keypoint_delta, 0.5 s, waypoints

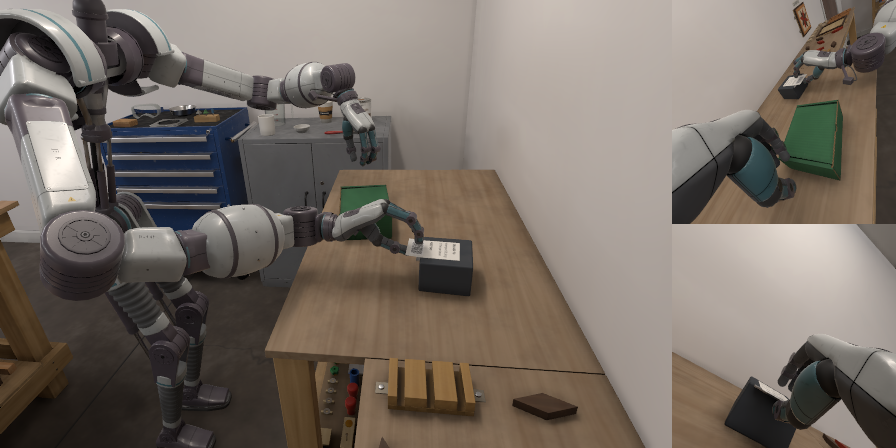R 140 468 820, 80 57 -21, 55 -82 -16, 26, tips 21 35 153, 30 81 154, 6 83 154. L 49 400 1237, 0 100 0, -61 0 79, 30, tips 21 -33 153, 30 -83 154, 6 -83 155. Base. Camera 559, -3 45 89, 100 6 0

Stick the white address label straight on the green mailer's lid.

R503495499508486497490515503t500509500i500490500m500490500 L500500500502501497496500504t500500500i500499500m500499500 B500500500
